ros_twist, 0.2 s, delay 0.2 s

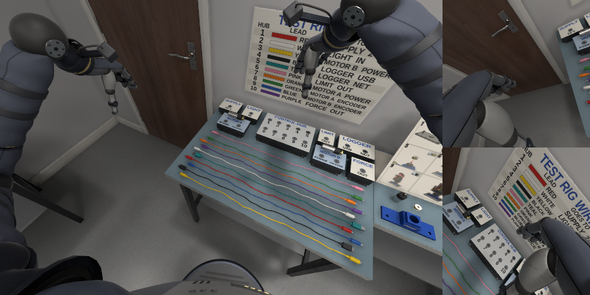R 587 -148 413, 0 0 -100, 100 0 0, 96, tips 15 -12 123, 21 106 124, 4 106 125, -13 107 122, -28 104 102. L 531 351 356, 0 0 -100, -100 0 0, 96, tips 15 12 123, 21 -106 124, 4 -106 125, -13 -107 122, -28 -104 102. Base. Head 7 52. Camera 125 12 680, 61 8 -79, 13 -99 0

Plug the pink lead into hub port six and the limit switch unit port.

right_twist: {linear: {x: 0.000, y: -0.002, z: 0.000}, angular: {x: 0.00, y: 0.00, z: 0.00}}
right_gripper: {position: 0.096}
right_thumb: {thumb_x: 0.000, thumb_y: 0.000, thumb_z: 0.000}
right_index: {index_x: 0.000, index_y: 0.000, index_z: 0.000}
right_middle: {middle_x: 0.000, middle_y: 0.000, middle_z: 0.000}
right_ring: {ring_x: 0.000, ring_y: 0.000, ring_z: 0.000}
right_little: {little_x: 0.000, little_y: 0.000, little_z: 0.000}
left_twist: {linear: {x: 0.005, y: -0.004, z: 0.001}, angular: {x: 0.00, y: 0.00, z: 0.00}}
left_gripper: {position: 0.096}
left_thumb: {thumb_x: 0.000, thumb_y: 0.000, thumb_z: 0.000}
left_index: {index_x: 0.000, index_y: 0.000, index_z: 0.000}
left_middle: {middle_x: 0.000, middle_y: 0.000, middle_z: 0.000}
left_ring: {ring_x: 0.000, ring_y: 0.000, ring_z: 0.000}
left_little: {little_x: 0.000, little_y: 0.000, little_z: 0.000}
cmd_vel: {linear: {x: 0.116, y: 0.000}, angular: {z: -0.01}}
head: {pan: 0.00, tilt: 0.00}
